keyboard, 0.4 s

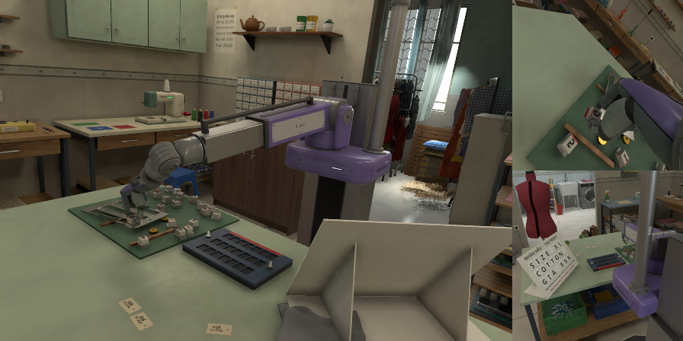R -322 438 951, 0 100 0, -84 0 54, 2, tips 15 32 122, 16 64 122, 6 33 76, -8 29 69, -17 31 61. Base. Camera 518, 2 27 96, 100 -8 0

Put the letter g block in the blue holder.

> d34 r39 w6 q22 x2
